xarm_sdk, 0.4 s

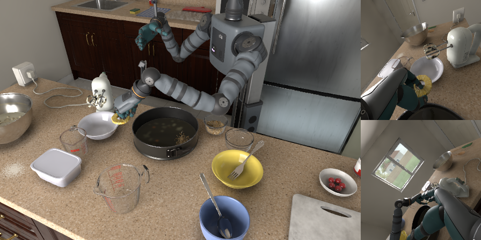R 389 -84 308, -6 99 -9, 99 4 -16, 96, tips 15 -12 123, 21 106 124, 4 106 125, -13 107 122, -28 104 102. L 573 146 101, -7 -25 -96, -99 15 3, 8, tips 16 -31 124, 15 -63 125, 6 -44 65, -10 -42 57, -22 -41 52. Camera 669 989 688, -28 -75 -60, -94 35 0
right.set_servo_cartesian([388.9, -84.3, 307.9, -120.7, -79.4, 33.7])
right.set_gripper_position(850)
right.move_thumb(14.9, -12.0, 123.1)
right.move_index(21.1, 105.6, 124.2)
right.move_middle(3.9, 106.3, 125.3)
right.move_ring(-12.6, 106.7, 121.6)
right.move_little(-28.2, 104.3, 102.2)
left.set_servo_cartesian([572.8, 146.3, 100.9, 178.3, -15.2, -98.3])
left.set_gripper_position(72)
left.move_thumb(15.6, -30.7, 123.9)
left.move_index(15.1, -63.3, 125.3)
left.move_middle(6.4, -44.4, 64.8)
left.move_ring(-10.1, -42.2, 57.3)
left.move_little(-21.7, -41.2, 52.1)

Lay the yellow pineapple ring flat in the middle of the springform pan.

right.set_servo_cartesian([389.0, -84.2, 307.9, -120.9, -79.4, 33.9])
left.set_servo_cartesian([487.9, 192.3, 103.5, 178.0, -15.4, -113.4])
left.set_gripper_position(0)
left.move_thumb(16.6, -44.9, 119.9)
left.move_index(17.2, -49.3, 121.4)
left.move_middle(6.4, -45.2, 63.0)
left.move_ring(-10.1, -43.0, 55.8)
left.move_little(-21.7, -42.2, 51.0)
